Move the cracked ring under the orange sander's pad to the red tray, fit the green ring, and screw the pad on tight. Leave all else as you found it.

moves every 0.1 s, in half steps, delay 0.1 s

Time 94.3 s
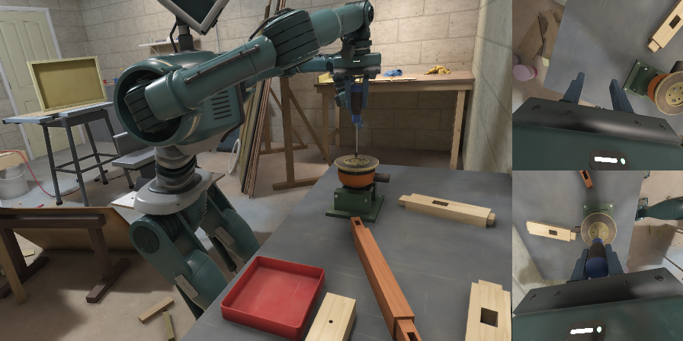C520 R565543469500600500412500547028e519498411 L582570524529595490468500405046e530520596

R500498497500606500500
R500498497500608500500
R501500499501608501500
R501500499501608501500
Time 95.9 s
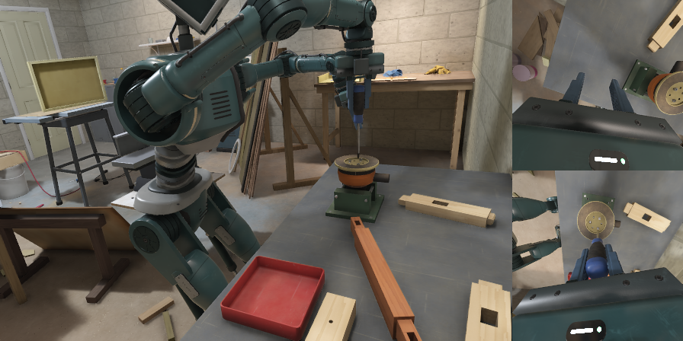C520 R566543468500600500599500486028e514486414 L582570524529595490468500405046e530520596

hold
R500500500500500500500
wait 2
R501512501
R501522501
R501528501
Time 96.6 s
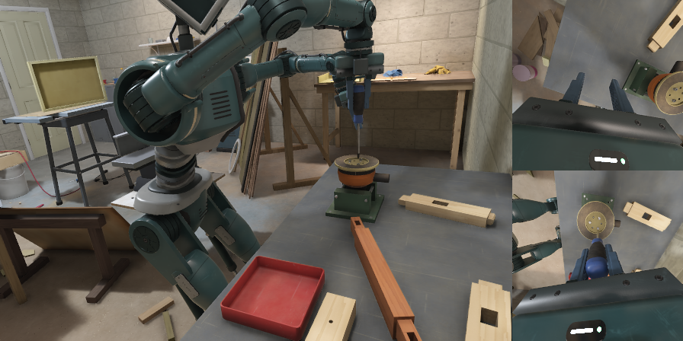C520 R566544468500600500599500486028e514486414 L582570524529595490468500405046e530520596

R500522500500492500500
R499514499500454500500
R499506499500412500500
R499506499500388500500
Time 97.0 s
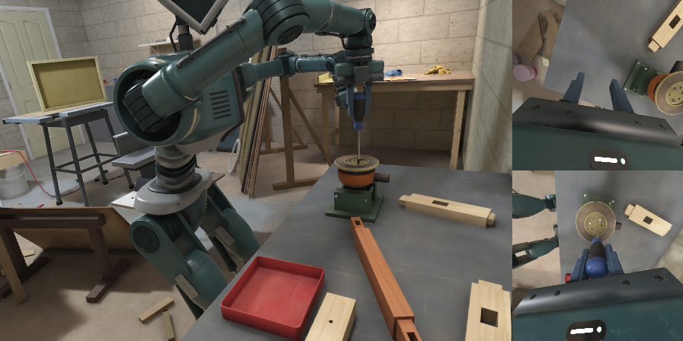C520 R566548468501600500600499507028e516489413 L582570524529595490468500405046e530519596

R499506499500382500500
R500506500500382500500
R501506499500382500500
R501506499500380500500
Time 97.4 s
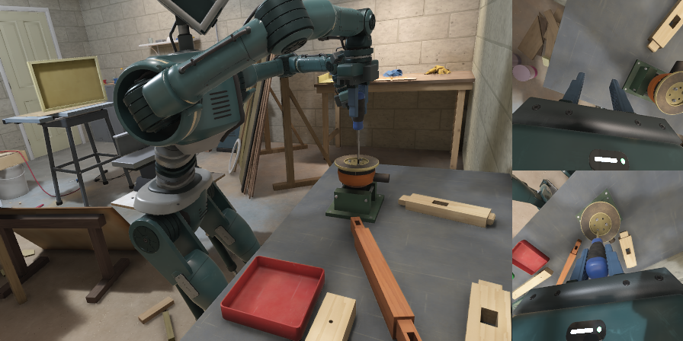C520 R566548468501600500563500578028e517493411 L582570524529595490468500405046e530520596

R500506497500380500500
R501504499500382500500
R501504499500382500500
R501504499500384500500
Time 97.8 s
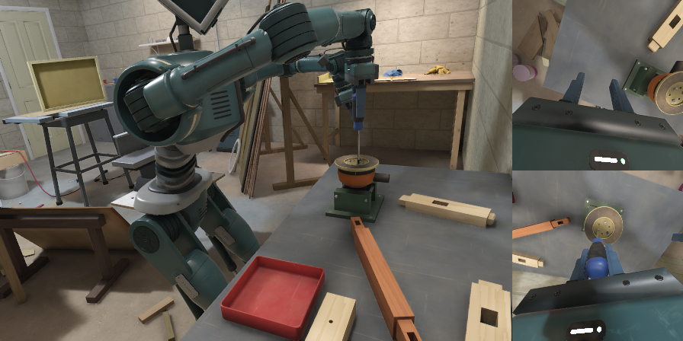C520 R566548468500600500483500599028e519498410 L582570524529595490468500405046e530520596

R501504499500382500500e504514499
R501504499499382499500
R503504500499382499500
R503504500499382499500
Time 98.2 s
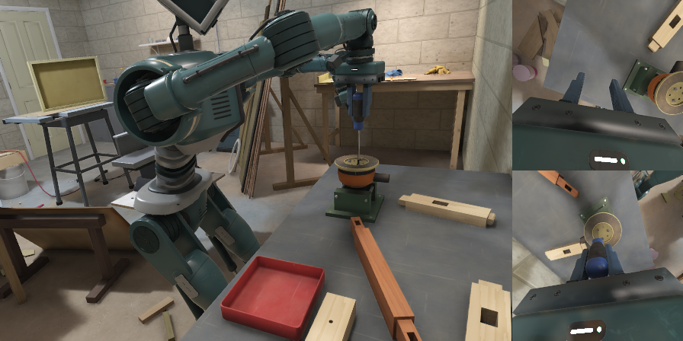C520 R566548468500600501422500562028e519500410 L582570524529595490468500405046e530520596

R503504500500382500500
R503504500499384499500
R501504501499384499500
R501504501499382499500
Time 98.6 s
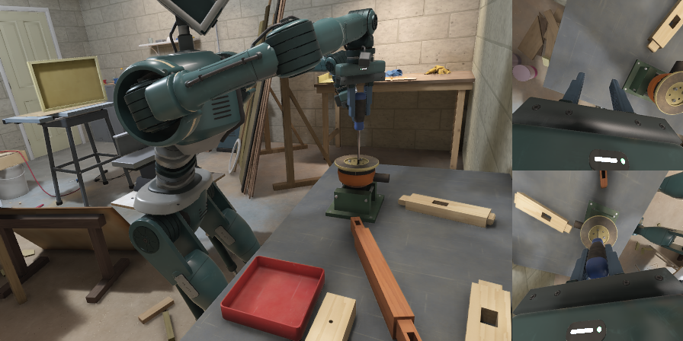C520 R566548468500600500401500484028e520503410 L582570524529595490468500405046e530520596

R501504501500380500500
R503504500500382500500
R501504501501382499500
R501504501501382499500
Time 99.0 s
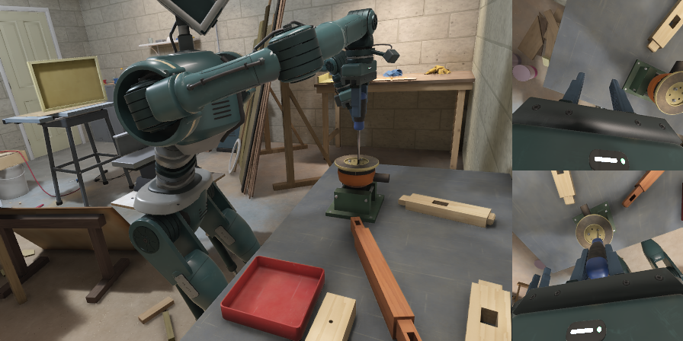C520 R567548468500600500446500416028e521505410 L582570524529595490468500405046e530520596

R500504503500382497500
R500504503499382499500
R500504503500390500500
R500504500500430500500
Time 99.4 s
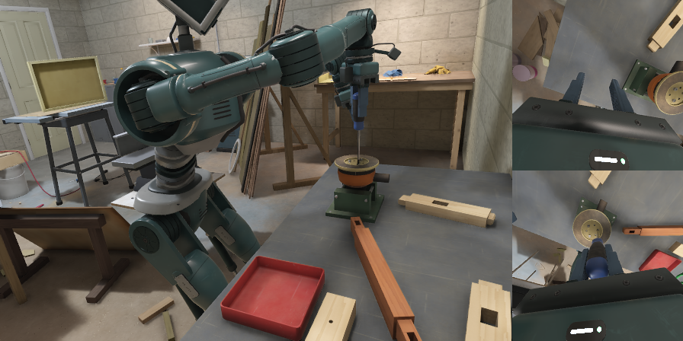C520 R566548468500600500536500407028e522507411 L582570524529595490468500405046e530520596

R500504500501470499500
hold
hold
R501496501
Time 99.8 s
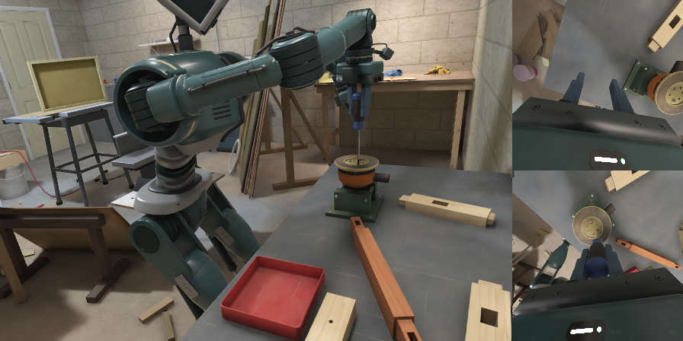C520 R566548468500600500556500417028e522508410 L582570524529595490468500405046e530520596

R501490501500508500500
R500488500500546500500
R500492500500588500500e494484497
R501498499500612500500e496484499
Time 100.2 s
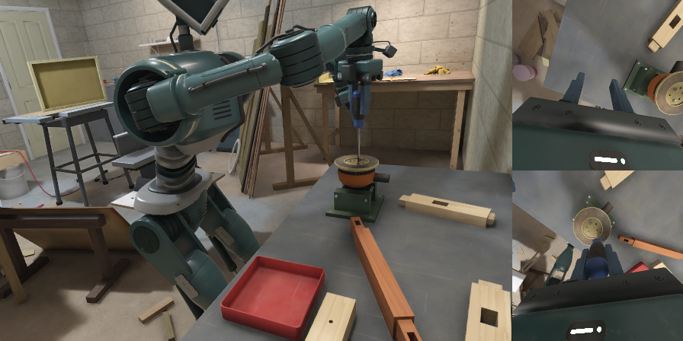C520 R566547468500600500537500407028e522507411 L582570524529595490468500405046e530520596

R501500499501618501500
R501500499501616501500
R501498499500616500500
R500498497500616500500
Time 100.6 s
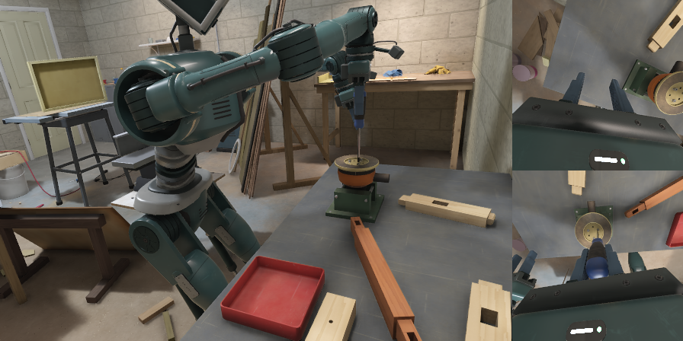C520 R567546468500600500456500410028e521504410 L582570524529595490468500405046e530520596

R499500499500616500500
R499500499500616500500
R500500500500616500500
R499500499500616500500
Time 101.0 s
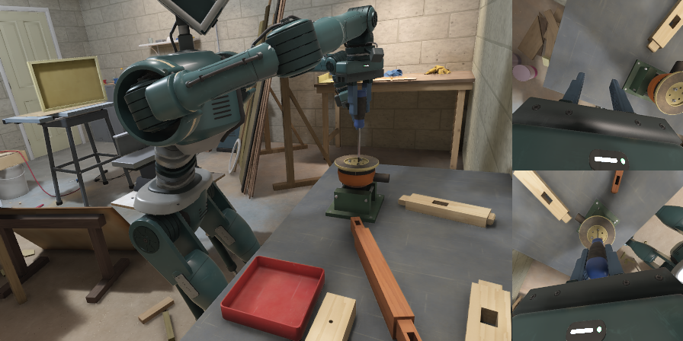C520 R567546468500600500402500482028e520502410 L582570524529595490468500405046e530520596

R499500499501616501500e493482499
R499500499500616500500
R499498499500616500500
R499498501500616500500
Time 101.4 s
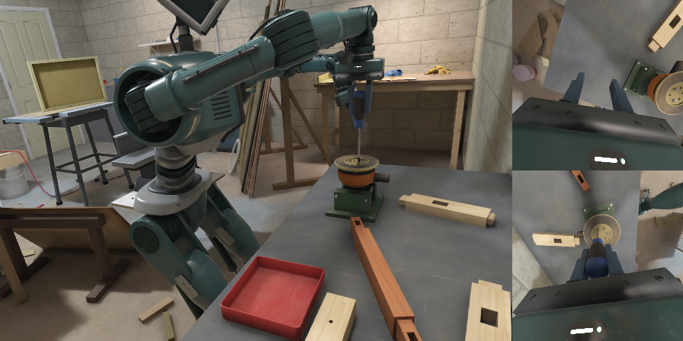C520 R566546468500600500415500553028e519499410 L582570524529595490468500405046e530520596

R500500500500616500500
R499500501500618500500
R497500500500618500500
R499498501500616500500
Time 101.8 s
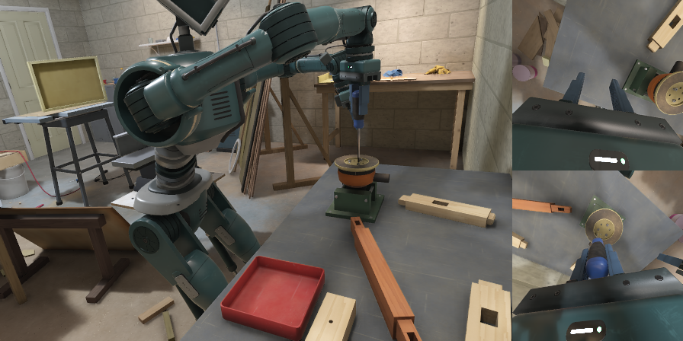C520 R566546468500600500493500600028e518495411 L582570524529595490468500405046e530520596

R499500501500616500500
R500500503500616500500
R499504501500612500500
R500508500501588501500
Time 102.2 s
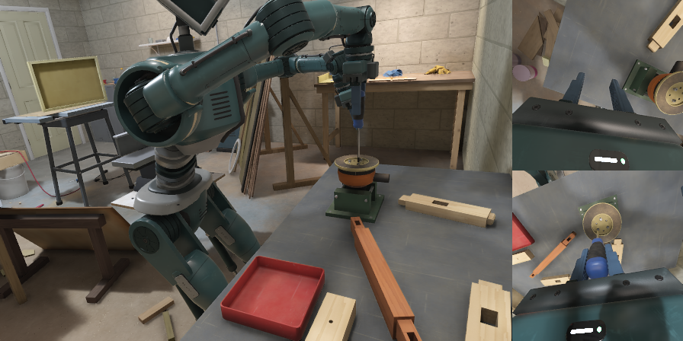C520 R566546468500600500561500580028e517493411 L582570524529595490468500405046e530520596

R500512500501548501500
R500508500500480500500
R499504499500420500500e504508496
R499502499500390500500
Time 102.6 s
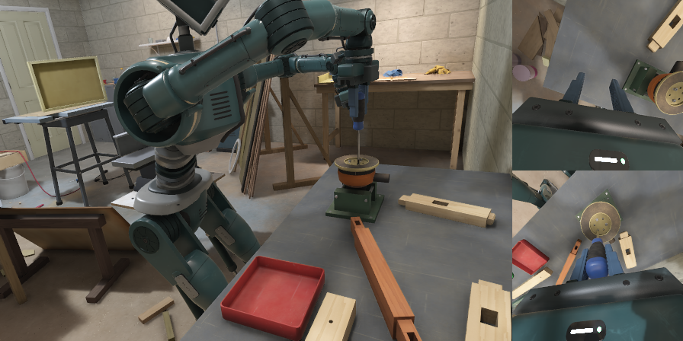C520 R566548468500600500564500577028e517492411 L582570524529595490468500405046e530520596

R500502497500384500500
R501502499499382501500
R501502499499384501500
R501502499500384500500
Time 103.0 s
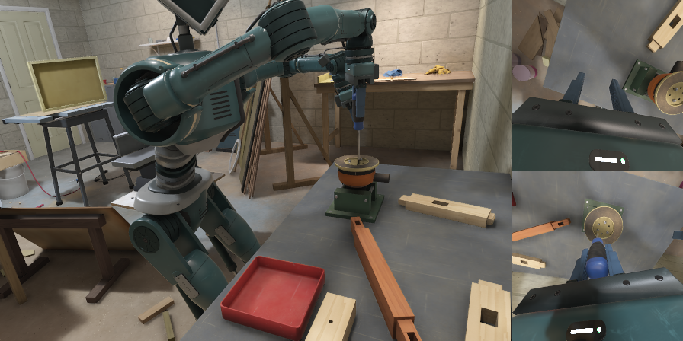C520 R566548468500600500496500600028e518495410 L582570524529595490468500405046e530520596

R500502497500384500500
R501502499500382500500
R501502499500382500500
R501502499500382500500
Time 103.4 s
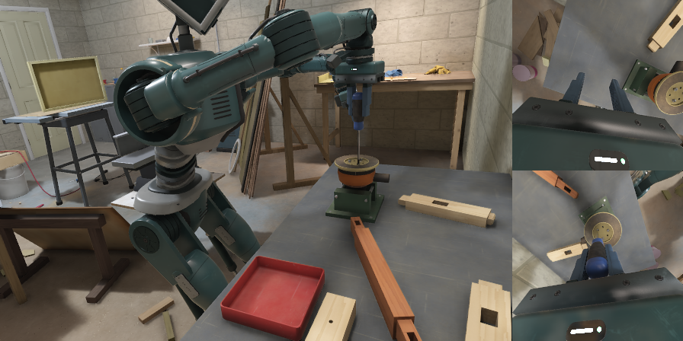C520 R566548468500600500417500556028e520500410 L582570524529595490468500405046e530520596

R501502499499384499500
R501502501499384499500
R501502501499382499500
R501502501500384500500
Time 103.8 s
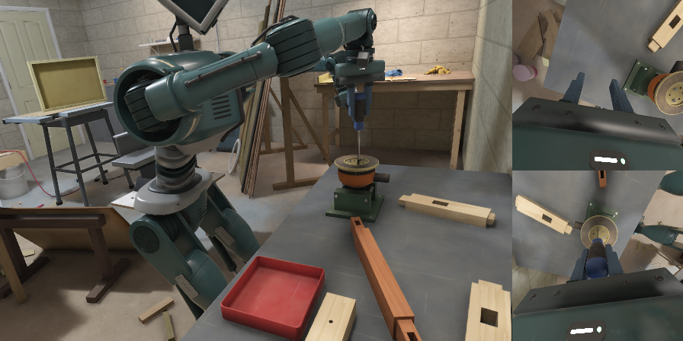C520 R566548468500600500403500476028e520503410 L582570524529595490468500405046e530520596

R501502501500384500500
R501502501500382500500
R499502501500384500500
R499502501500382500500e501504501
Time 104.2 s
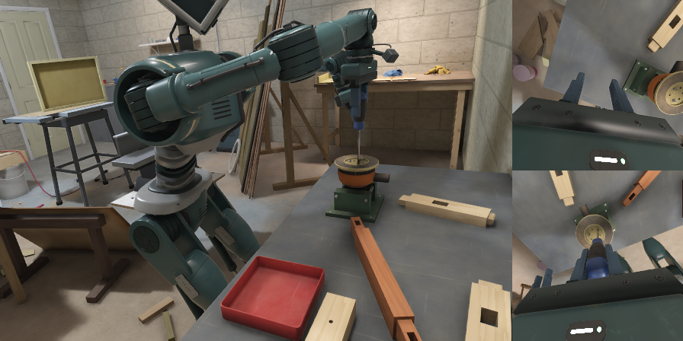C520 R567548468500600500444500417028e521505410 L582570524529595490468500405046e530520596

R499502501500384500500
R499502501500384500500
R499502501500390500500
R499502501500428500500
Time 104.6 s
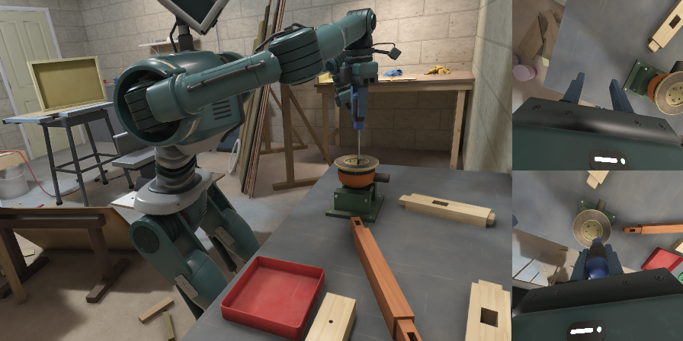C520 R566548468500600500523500403028e521506410 L582570524529595490468500405046e530520596

hold
hold
hold
R501496501
R501488501501508501500
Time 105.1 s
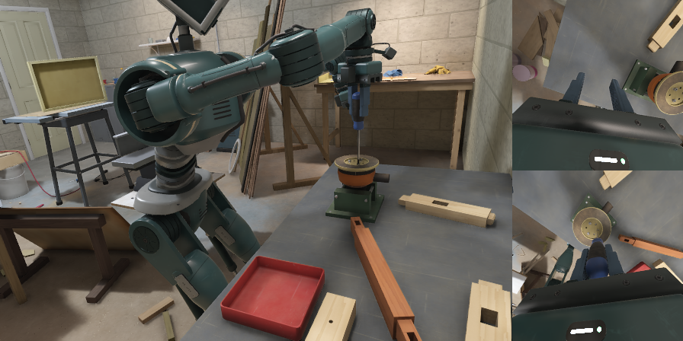C520 R566548468500600500543500410028e521507410 L582570524529595490468500405046e530520596

R501488499501546501500
R501494499500588500500
R501500499500612500500
R500500500500618500500
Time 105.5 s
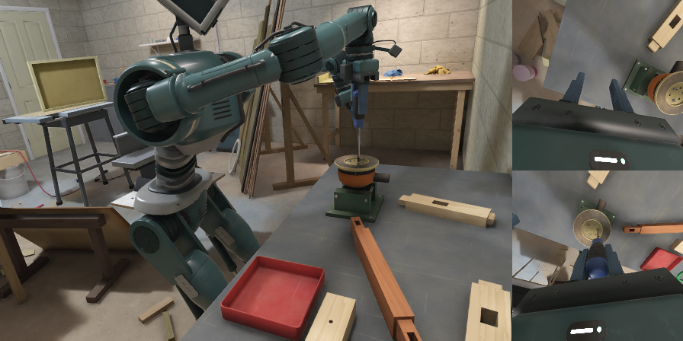C520 R567546468500600500493500400028e521505410 L582570524529595490468500405046e530520596

R501498499500618500500
R501498499500616500500
R500500497500616500500
R499500499501616501500
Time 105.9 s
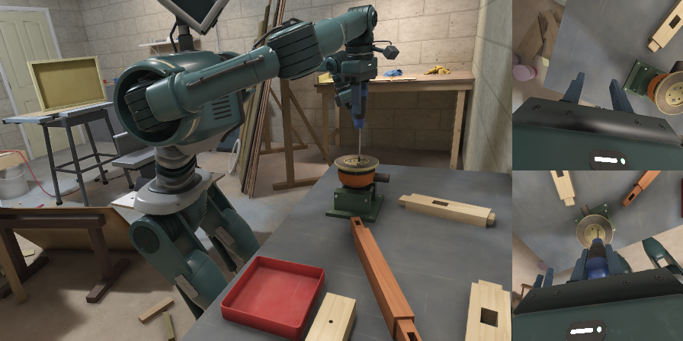C520 R567546468500600500428500431028e521503410 L582570524529595490468500405046e530520596

R499500499501616501500e494482497
R499500499500616500500
R499498499500616500500
R500498500500618500500
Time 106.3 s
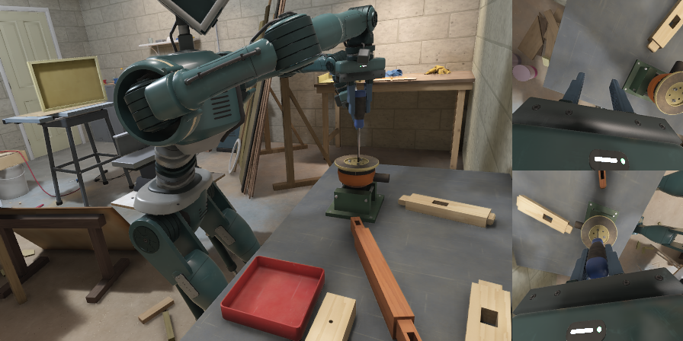C520 R566546468500600500400500507028e520500410 L582570524529595490468500405046e530520596

R499500499500616500500
R497500500500618500500
R497500500500616500500
R500498500500616500500
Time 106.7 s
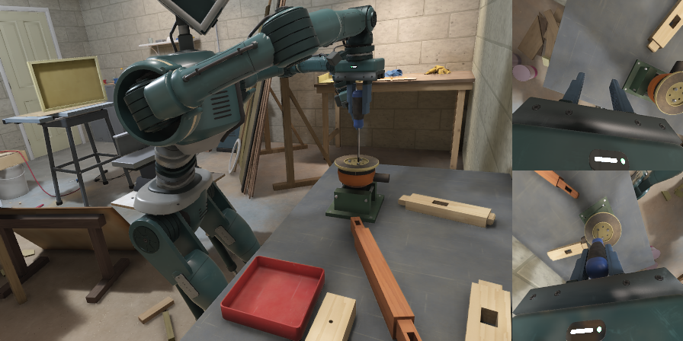C520 R566546468500600500447500585028e519497410 L582570524529595490468500405046e530520596

R499500501500616500500
R499500501500616500500
R499500501501616501500
R501500501501616501500e492478509
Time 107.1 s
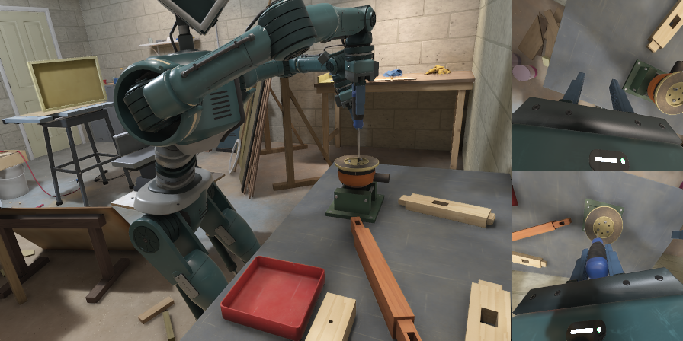C520 R566546468500600500527500596028e518494411 L582570524529595490468500405046e530520596

R501500501500618500500
R499502501500612500500
R499508501500586500500
R500512500500548500500
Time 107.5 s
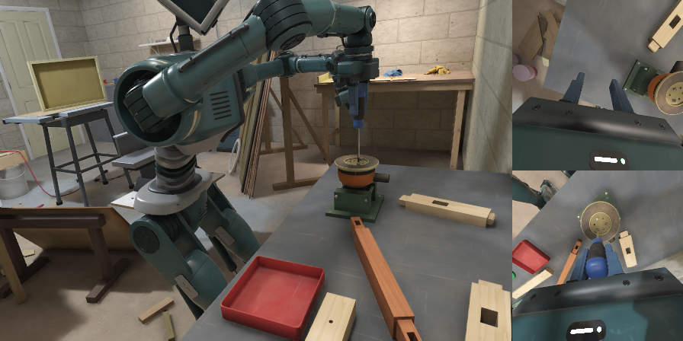C520 R566547468500600500586499552028e516490412 L582570524529595490468500405046e530520596

R500508500500482500500
R500502500500422500500
R500502497499390501500
R500502497500382500500
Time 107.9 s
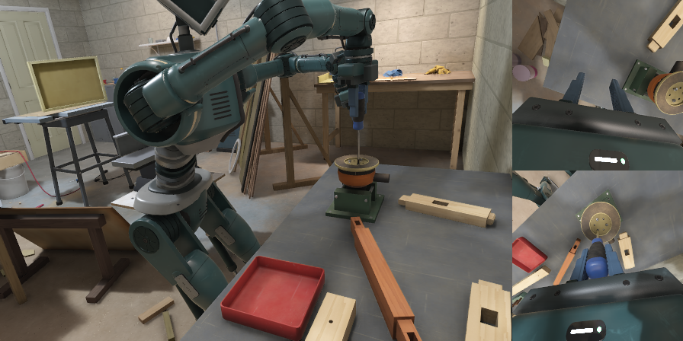C520 R566548468500600500559500580028e517492412 L582570524529595490468500405046e530520596

R500502497500382500500
R500502497500382500500
R501502499499384501500
R501502499499384501500
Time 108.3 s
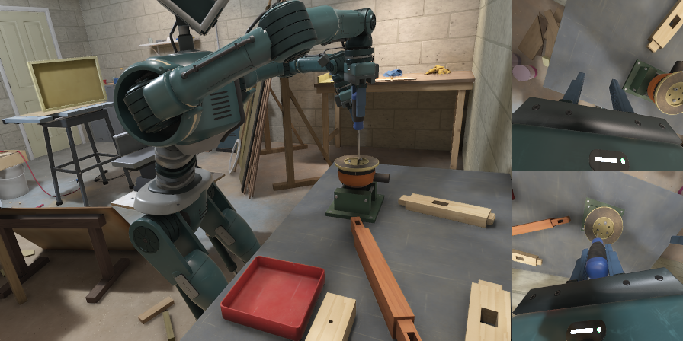C520 R566548468500600500490500600028e518495410 L582570524529595490468500405046e530520596

R501502499500382500500
R501502499500382500500
R501502499500382500500
R501502499499384499500e503508500
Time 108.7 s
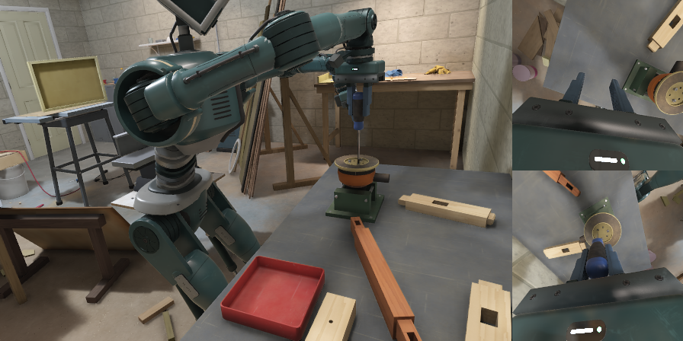C520 R566548468500600500414500550028e520500410 L582570524529595490468500405046e530520596

R500502500499384499500
R501502501499384499500
R501502501500382500500
R501502501500384500500
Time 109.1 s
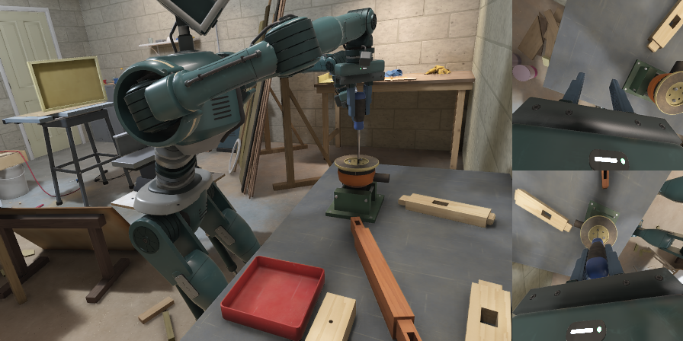C520 R566548468500600500405500470028e520502410 L582570524529595490468500405046e530520596

R501502501500384500500
R500502503500382500500
R499502501500382500500
R499502501500384500500
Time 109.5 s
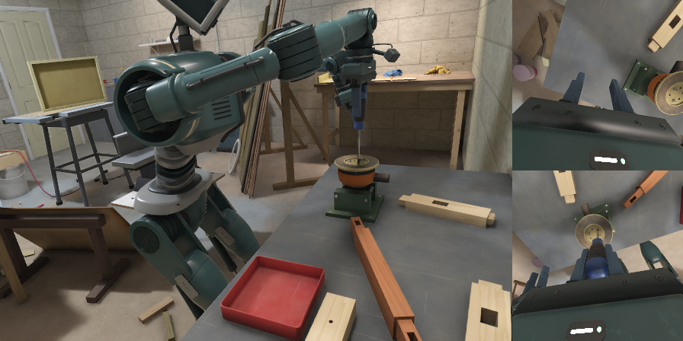C520 R566548468500600500459500409028e521505410 L582570524529595490468500405046e530520596

R499502501500384500500
R499502501500390500500
R499502501500428500500
hold
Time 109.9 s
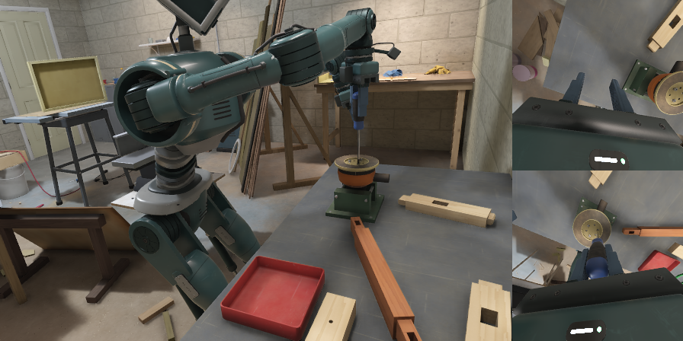C520 R566548468500600500525500403028e521506410 L582570524529595490468500405046e530520596

hold
hold
R501496501
R501490501500508500500
R500488500500546500500
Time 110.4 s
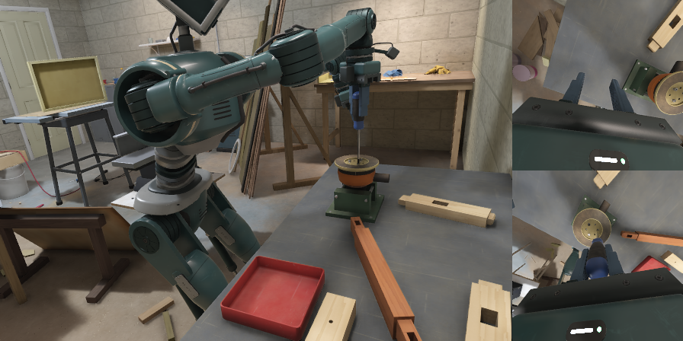C520 R566547468500600500528500404028e521506411 L582570524529595490468500405046e530520596

R501494499500588500500
R501498499501612501500e496484499
R501500499501616501500
R500498497500616500500
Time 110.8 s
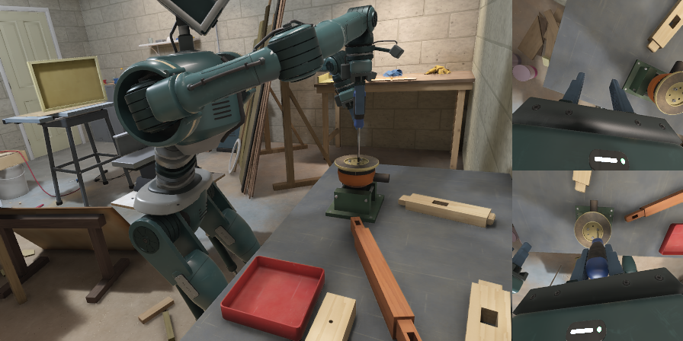C520 R567546468500600500468500405028e521504411 L582570524529595490468500405046e530520596

R500500497500616500500
R500500500500616500500
R500500500500616500500
R499498499500616500500
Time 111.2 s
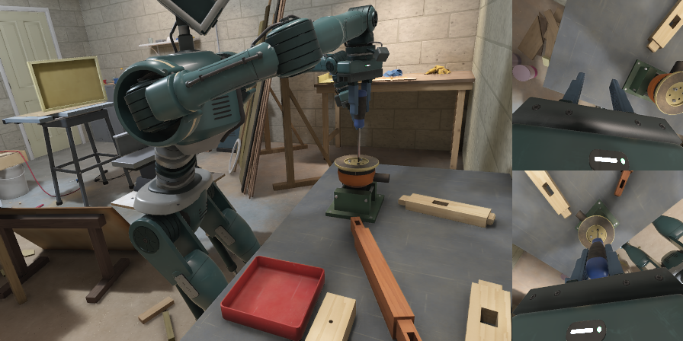C520 R567546468500600500405500470028e520501410 L582570524529595490468500405046e530520596

R499498499500616500500
R499500499500618500500
R499500499500618500500
R499500499500616500500
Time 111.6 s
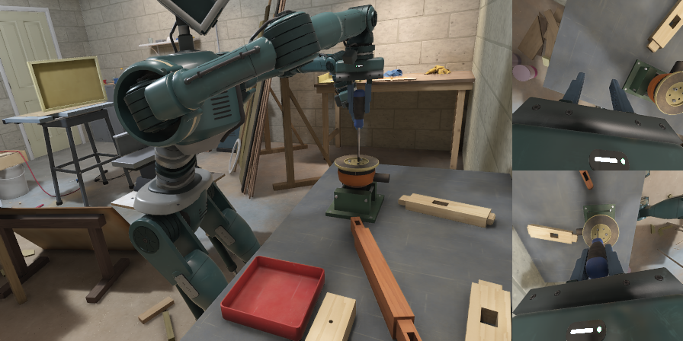C520 R566546468500600500414500550028e519499410 L582570524529595490468500405046e530520596

R499498501500616500500e493480501
R499500501500616500500
R499500501500616500500
R500500500500616500500
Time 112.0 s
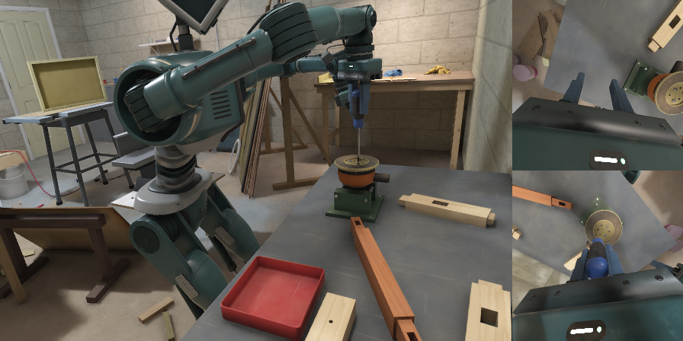C520 R566546468500600500469500595028e518496410 L582570524529595490468500405046e530519596

R499498501500616500500
R499500501500616500500
R499500501500618500500
R500500500501616501500e490476510
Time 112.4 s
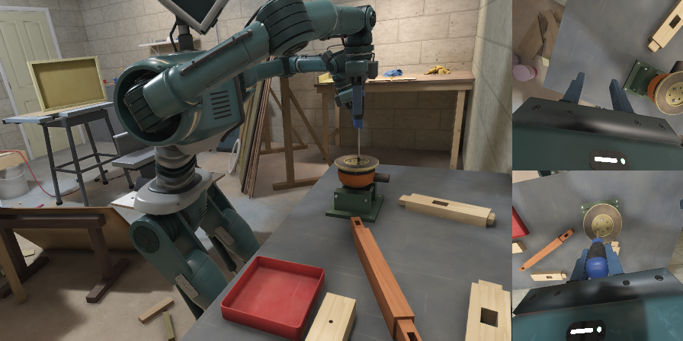C520 R566546468500600500550500587028e517493411 L582570524529595490468500405046e530520596

R501502501500612500500
R501508501500588500500
R499512501500548500500
R499508499500482500500
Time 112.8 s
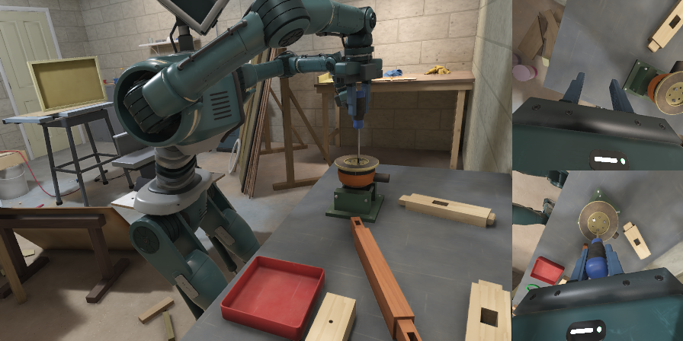C520 R566547468500600500594500535028e515489413 L582570524529595490468500405046e530520596

R499504499500422500500
R500504497500388500500
R500504497500382500500
R501504499500382500500
